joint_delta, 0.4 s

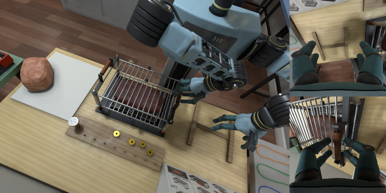R joints 118 -6 -104 107 120 -95 13, 272 -1 230, 1 -47 -88, 0 88 -47, 30, tips 19 -23 131, 19 23 130, -19 23 131, -19 -23 130. L joints 93 64 -81 127 -81 98 -37, 375 210 252, 0 -1 -100, -20 -98 1, 105, tips 18 61 131, 19 -61 131, -19 -61 131, -19 62 131. Torso joints 702. Base. Camera 638 -108 744, -50 -5 -87, -33 93 13

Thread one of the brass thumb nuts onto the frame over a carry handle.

R510494520480515479494497t500503500i500498500m500497500r500504501 L498465494475492496544474t500486500i500513500m500513500r500487500 B500500500
